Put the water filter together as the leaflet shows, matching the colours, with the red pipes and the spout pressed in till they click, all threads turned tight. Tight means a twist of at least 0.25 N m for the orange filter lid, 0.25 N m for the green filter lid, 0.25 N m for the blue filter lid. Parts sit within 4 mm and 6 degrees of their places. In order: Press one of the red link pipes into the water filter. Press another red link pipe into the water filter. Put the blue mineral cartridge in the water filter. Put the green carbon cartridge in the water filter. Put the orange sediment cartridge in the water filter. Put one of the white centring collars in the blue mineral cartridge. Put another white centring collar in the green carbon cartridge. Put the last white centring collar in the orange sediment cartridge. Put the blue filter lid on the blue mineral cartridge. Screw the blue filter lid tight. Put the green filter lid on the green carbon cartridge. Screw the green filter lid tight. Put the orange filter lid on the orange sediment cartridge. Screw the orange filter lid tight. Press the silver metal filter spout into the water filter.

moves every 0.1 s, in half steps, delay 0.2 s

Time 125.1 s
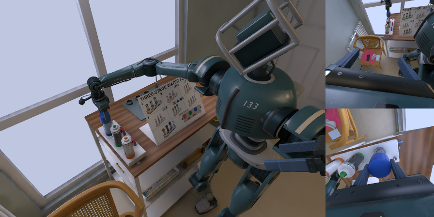C541 R412681450500600500445500584058e481622481 L558594315431560540569538562110e651611282

R501502502500614500500
R501502502500612500500
R501502502498612501500
R501502502498612501500
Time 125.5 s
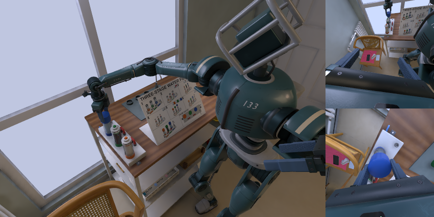C541 R412681450499600500523500597058e481621481 L558594315431560540569538562110e651611282

R501502502498612501500
R500502500500614500500
R500502500500614500500
R501502502500614500500
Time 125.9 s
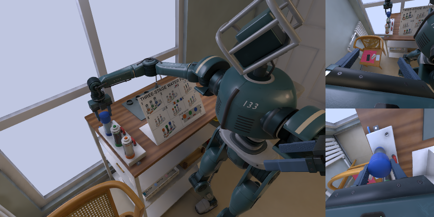C541 R412681450500600501586500551058e481622481 L558594315431560540569538562110e651611282

R501502502500612500500
R501502502500612500500
R501502502500606500500
R500502500500566500500
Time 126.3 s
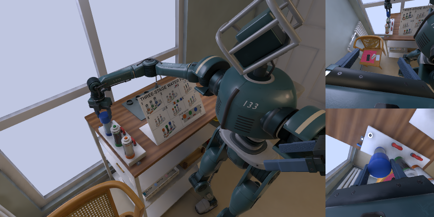C541 R412681450500600501596500471058e481622481 L558594315431560540569538562110e651611282

R500502500500528500500
R501502502500516500500
hold
hold
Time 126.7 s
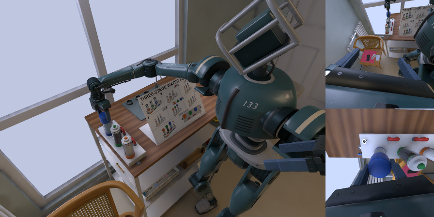C541 R412681450500600501581500441058e481623480 L558594315431560540569538562110e651611282

R501502502500514500518
hold
hold
hold
R499498498
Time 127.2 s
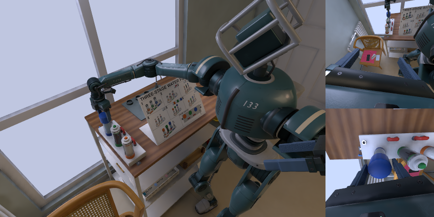C541 R412681450501600501578500438073e481623480 L558594315431560540569538562110e651611282

R500490500
R500480500
R500468500
R502464503500496500500
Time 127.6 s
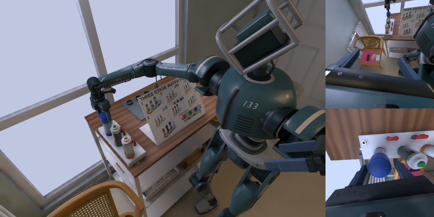C541 R412680450500600501577500436076e481623480 L558594315431560540569538562110e651611282

R517472527500480500500
R536488553500462500500
R548502574500442500500
R552508580500424500500
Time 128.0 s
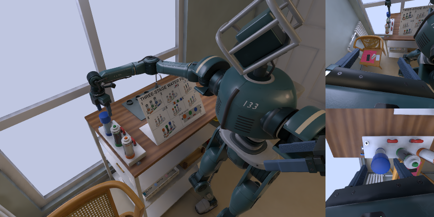C541 R415674453500600501582501443076e482620483 L558594315431560540569538562110e651611282

R554510582500416500500
R554512582500416500500
R555516581500416500500
R554518579499416498500
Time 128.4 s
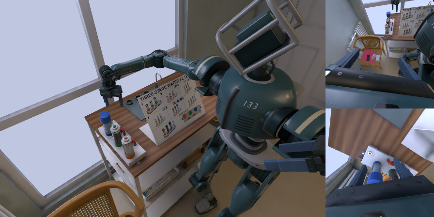C541 R425675470499600501600501494076e494619498 L558594315431560540569538562110e651611282

R552520580499414498500
R550524577500416500500
R551528579500416500500
R550530577500416500500e553484528
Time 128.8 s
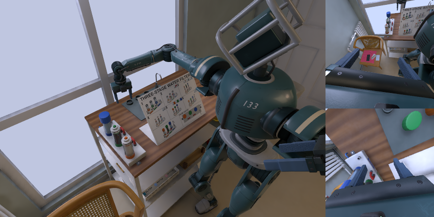C541 R437679487499600500585501552076e507615509 L558594315431560540569538562110e651611282

R549534575500416500500e550488523
R548538574500416500500e545490519
R547544572500416500500
R545550569500416500500
